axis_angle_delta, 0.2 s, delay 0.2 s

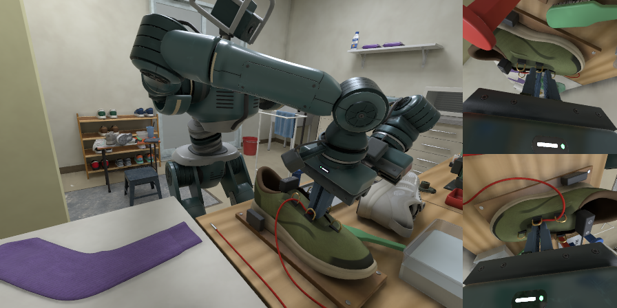R 523 -104 908, -23 18 -96, -97 1 24, 5. L 531 -40 929, -19 -64 -74, 97 -1 -24, 16. Base. Camera 722 -453 1129, -77 55 -31, 57 82 5

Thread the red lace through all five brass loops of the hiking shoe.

right position: 0.0 1.0 0.0; gripper: 0.0
left position: -0.3 -0.4 -1.1; gripper: 1.7
base: 0.0 0.0 0.0
